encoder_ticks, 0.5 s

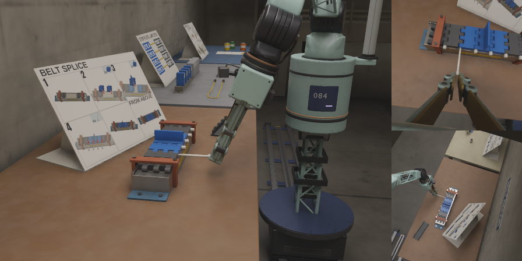R joints 16 60 70 151 -47 94, 962 -401 63, 0 -37 -93, -100 0 0, 9. Torso joints 221. Base. Camera 1860 -327 433, -94 -14 -32, -15 99 0
2235,2736,2848,3762,1515,3112,9,221,0,0,2048

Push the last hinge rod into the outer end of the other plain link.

2253,2744,2830,3765,1515,3089,0,221,0,0,2048
